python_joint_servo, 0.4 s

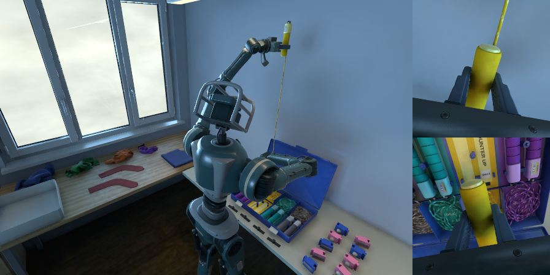R joints 83 9 -108 88 75 -69 82, 445 20 178, 13 1 -99, -4 100 0, 30. L joints 144 13 -76 47 75 -64 30, 544 77 1005, 97 -25 -5, 25 97 -1, 30. Torso joints 502. Base. Camera -546 -633 1064, 55 71 -44, 79 -61 -1
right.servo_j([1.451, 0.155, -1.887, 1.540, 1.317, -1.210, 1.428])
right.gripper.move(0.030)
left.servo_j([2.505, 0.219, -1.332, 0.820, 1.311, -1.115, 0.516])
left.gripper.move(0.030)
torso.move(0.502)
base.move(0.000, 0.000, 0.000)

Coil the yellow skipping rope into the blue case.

right.servo_j([1.300, 0.121, -1.903, 1.357, 1.335, -1.152, 1.330])
right.gripper.move(0.000)
left.servo_j([2.507, 0.169, -1.332, 0.793, 1.293, -1.117, 0.538])
left.gripper.move(0.000)
